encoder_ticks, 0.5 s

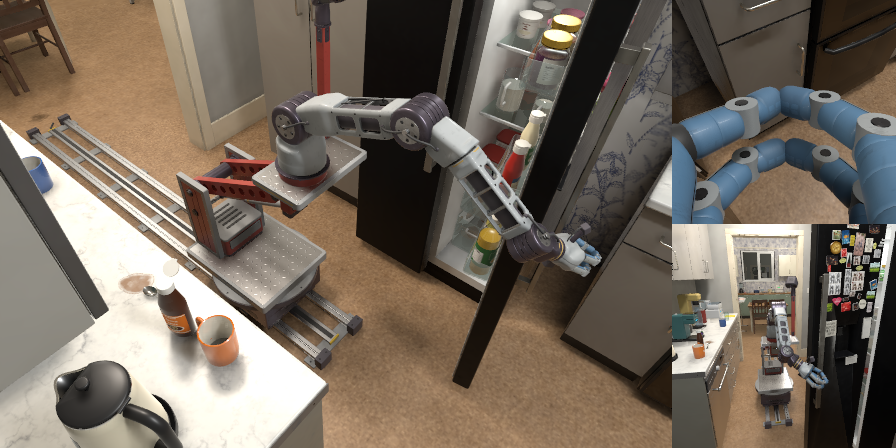R joints 1 63 63 -101 -48 157, 1116 173 954, 47 73 -50, 84 -54 0, 0, tips 18 -7 142, 18 3 143, -18 6 142, -18 -5 142. Torso joints 429. Base. Camera 1125 -865 1897, -44 54 -71, 77 64 0
2057,2763,2761,899,1500,3838,0,18,-7,142,18,3,143,-18,6,142,-18,-5,142,429,0,0,2048

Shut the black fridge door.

2056,2677,2950,983,1505,3701,0,18,7,135,18,-17,131,-18,-14,131,-18,14,131,429,0,0,2047
